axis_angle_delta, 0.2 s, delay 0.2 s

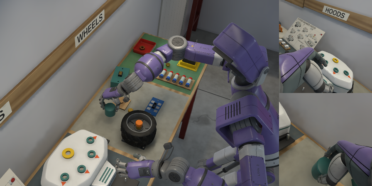R 640 9 955, 0 0 -100, 99 -13 0, 45, tips 15 16 124, 24 76 125, 5 75 125, -10 41 59. L 479 369 1091, 50 -65 -57, -79 -61 -1, 53, tips 15 -13 124, 21 -81 125, 4 -81 125, -13 -81 122. Base. Camera 369 1076 2149, 9 -71 -70, -98 -19 7

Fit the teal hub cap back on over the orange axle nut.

right position: -2.3 1.0 8.1; rotation: 0.00 -0.01 1.00 6.0; gripper: 3.0; thumb: 0.5 4.4 -1.6; index: -0.2 -2.5 -0.6; middle: 0.0 -2.2 -0.7; ring: 0.0 0.1 -0.3
left position: 0.0 0.0 0.0; gripper: 5.3; thumb: 0.0 0.0 0.0; index: 0.0 0.0 0.0; middle: 0.0 0.1 0.0; ring: 0.0 -0.1 0.0
base: 0.0 0.0 0.0
